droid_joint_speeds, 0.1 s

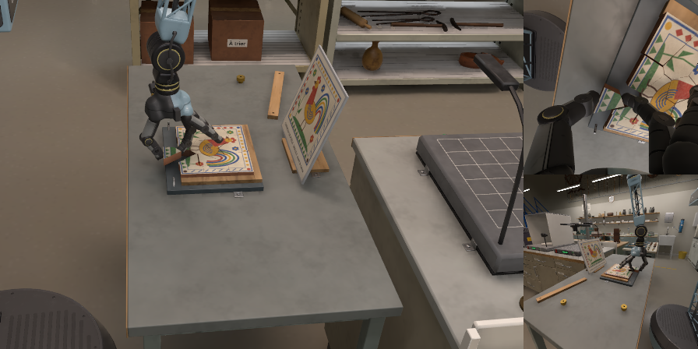R joints -17 73 3 119 13 -14 -12, 478 158 59, 3 1 -100, 96 29 3, 37, tips 0 -31 176, 30 126 155, 0 29 178, -30 126 155. Torso joints 855. Base. Camera 351 -1277 1013, 21 79 -58, 98 -21 7

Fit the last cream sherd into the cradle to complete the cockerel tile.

[0.00, 0.10, 0.00, -0.07, -0.01, -0.04, 0.00, 0.86, 0.000, 0.000, 0.000, 0.000, 0.000, 0.000, 0.000, 0.000, 0.000, 0.000, 0.000, 0.000, 0.001, 0.000, 0.000, 0.00]
